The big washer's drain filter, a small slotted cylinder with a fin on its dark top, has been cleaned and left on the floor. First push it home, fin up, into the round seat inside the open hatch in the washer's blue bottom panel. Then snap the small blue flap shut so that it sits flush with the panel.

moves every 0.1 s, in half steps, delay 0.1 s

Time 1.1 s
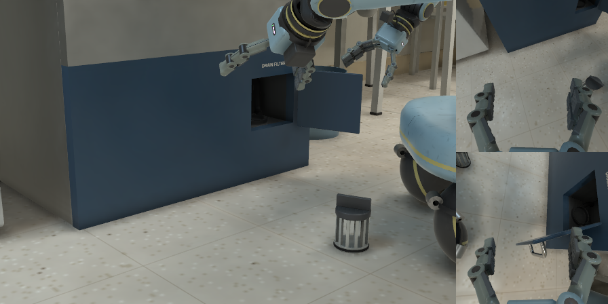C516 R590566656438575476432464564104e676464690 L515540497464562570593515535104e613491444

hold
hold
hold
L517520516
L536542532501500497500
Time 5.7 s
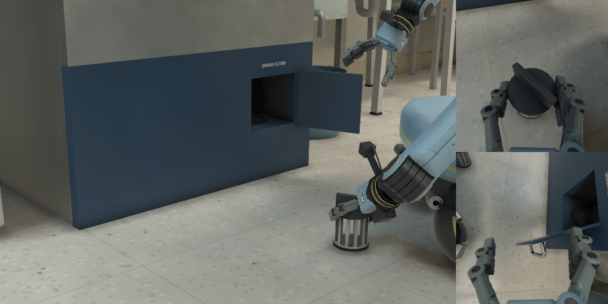C516 R591565656438575476432464564104e676464690 L565619551475559577595500531068e624520505

R478484469499502503500 L430472566500480500500
R468482453 L418486578501476502500
R464486444496500500500 L418498578501476502500
R460496437492498497500 L424512573500480500500
R460504433487498497500 L434524561500482500500
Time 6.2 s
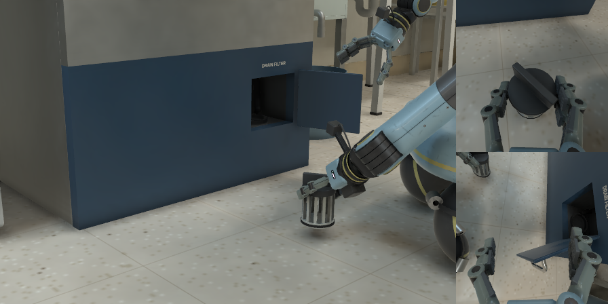C516 R585563648437574476433464565104e680471682 L549614567462559572589500546068e621520517

R460516433486498498500 L454532543500486500500
R459526435483496497500 L474534524
R460538437481496498500 L492522511499498498500
R460544442481498498500 L496510502499500498535
R462548445484500499500
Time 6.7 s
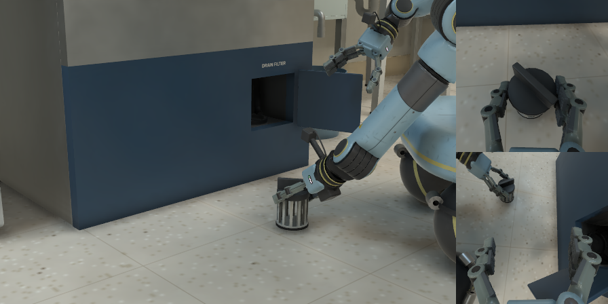C516 R575568632439572466431474568104e680491658 L538621577456559568584500555068e602519524

R463550447484500499500
R465554446486500498500
R465554446487502495500 L502496499
R465552446488502495500 L508488489
R466550445489500496500 L516476474
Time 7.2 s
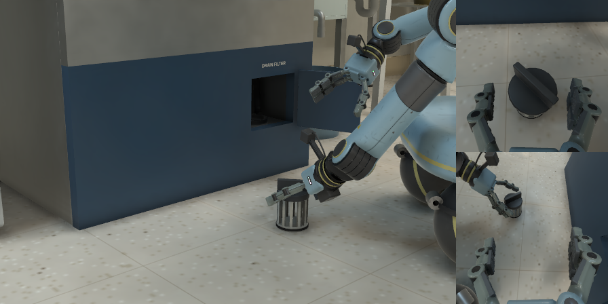C516 R566579619439567457431482570104e670505639 L538621577456559568584500555104e601519524

R466550445491498495500 L529460455
R468552444491498495500 L536446442500498500500
R468552444492496497500 L537438431
R470552443492496497500 L532436424501496502500
R471550445492496497500 L526436421501494502500
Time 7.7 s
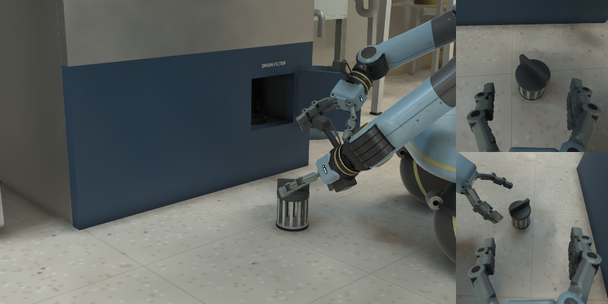C516 R558592605442565451430491571104e656513626 L544612567456560567584500555103e624519518

R474548446492496497500 L519438417501492502500
R476546452492494497500 L512438416501490502500
R478542455493494499500 L509438413501490502500
R482536464493496499500 L509438413501490502500
R489528472495498498500 L508440416501490502500
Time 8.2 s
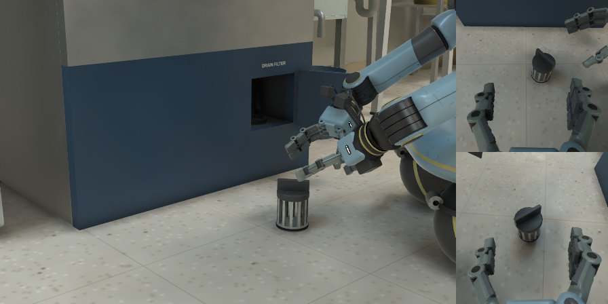C516 R550605590445561443427498568104e641518620 L549595545451560564580500561103e642515504

R493516486 L507448428503490501500
L505458442501492502500
L503474465
hold
hold
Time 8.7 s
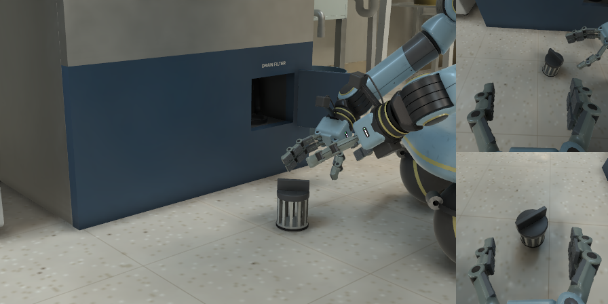C516 R548609586446560441426500568104e636519620 L551584530447559561576500566103e649509488

hold
R488514486
R472532471
R462542459
R462544459
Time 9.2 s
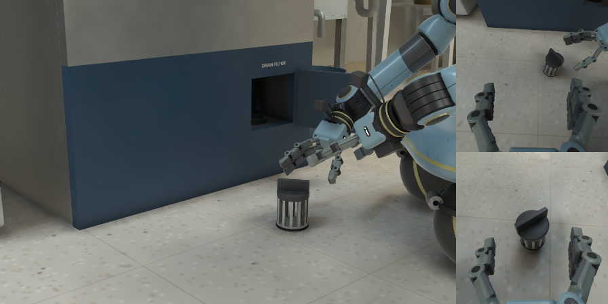C516 R546612584446560441426500568104e631519619 L551583529447559561575500566103e649509488

R467538465
R474530475
R487516486
R495506494
R499500498500500500500
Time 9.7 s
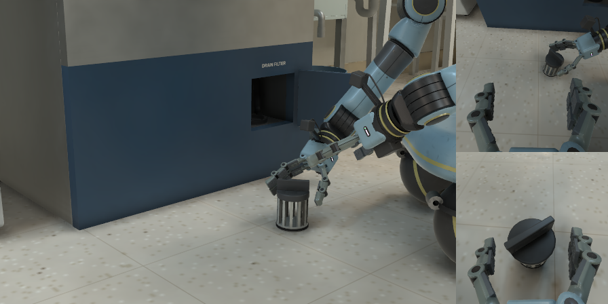C516 R539621576446560441427500568104e612519617 L551583529447559561575500566103e649509488

R500500500500500500460
R500500500500500500460
R500500500500500500460
R500498500500500500460
R502498499500500500460
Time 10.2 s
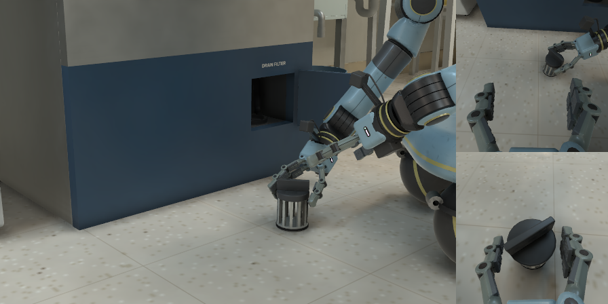C516 R538621576446560441426500568079e611519617 L551583529447559561575500566103e649509488

R500498500500500500490
R500500500500500500490
R500498500500500500490
R499496503498502501500
R486478516494508505500
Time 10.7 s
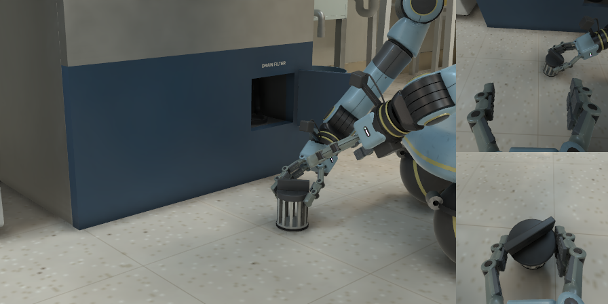C516 R538621576446560441426500568069e611519617 L551583529447559561575500566103e649509488

R471460536491518509500
R469456551494528505500
R478464560496536497500
R488472562500540491500
R493478563502540490500
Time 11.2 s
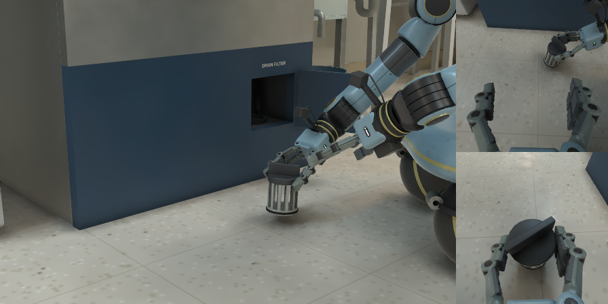C516 R533614585435557449439502579069e621520618 L551583529447559561575500566103e649509488

R497478562502540495500
R499474565501542497500
R502468568501542502500
R506464571500542504500
R510462575499542507500
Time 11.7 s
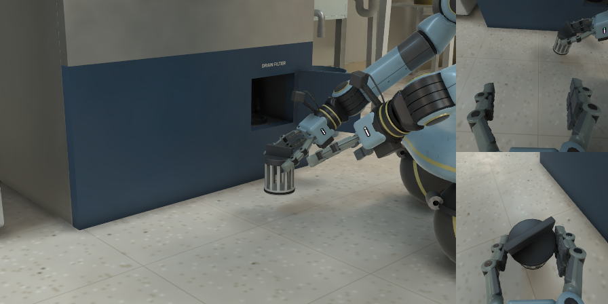C516 R532608599426561471467504594069e634519616 L551583529447559561575500566103e649509488

R515458580497542508500
R519454584498540510500
R522454585498540510500
R518458582499538507500
R515466575500536504500
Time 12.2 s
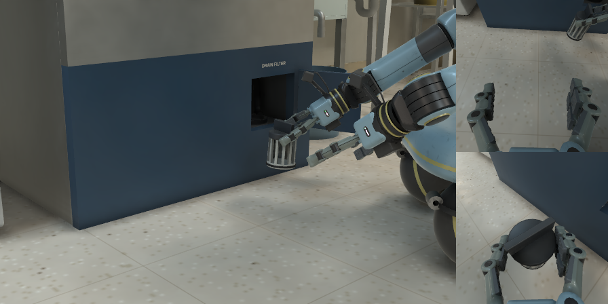C516 R536598620416555501504505600069e646516618 L551583529447559561575500566103e649509488

R515468575500534500500
R514470578501538497500
R513472581501540493500
R511472577501542493500
R509474569500540491500
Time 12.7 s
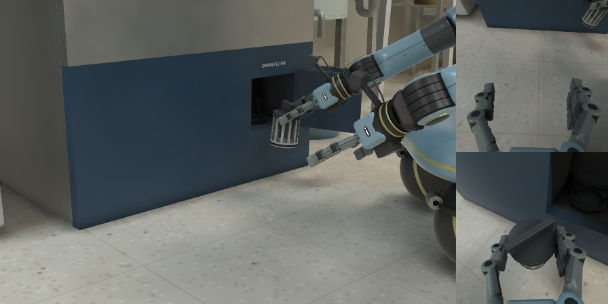C516 R540590640420555527535505594069e651515620 L551583529447559561575500566103e649509488

R508474563500540491500
R508472558502540490500
R509472551501540493500
R510476538502532495500
R505486520
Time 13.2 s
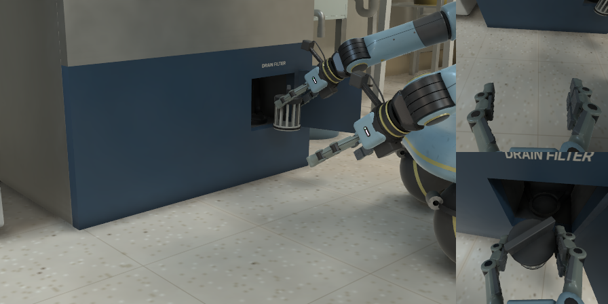C516 R542583655438560551564502577069e650515620 L551583529447559561575500566103e649509488

hold
hold
hold
R487504515500504500500
R474508528500508500500
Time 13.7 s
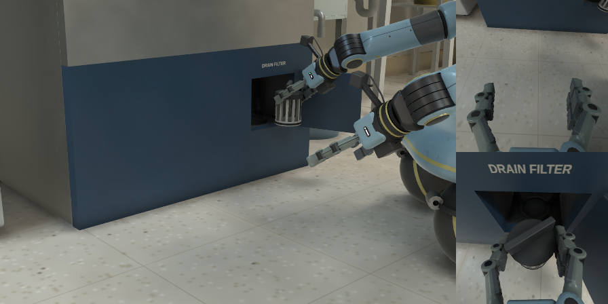C516 R543581658442560555569500572069e649516620 L551583529447559561575500566103e649509488

R464510540501510502500
R465510537503510501500
R469510533503510501500
R477506525503508501500
R486502518512506510500
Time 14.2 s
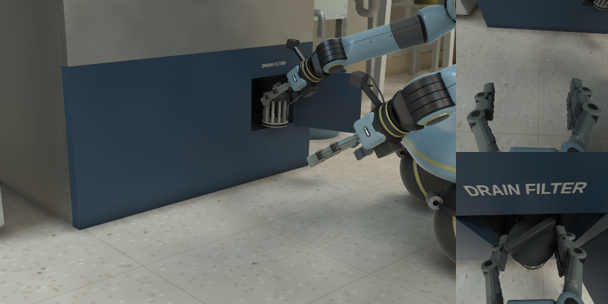C516 R535584666447559561575500566069e639519626 L551583529447559561575500566103e649509488

R494500510522502518500
R497498504530500525500
R496496502531500527500
R495496504531500527500
R495496504531500527500
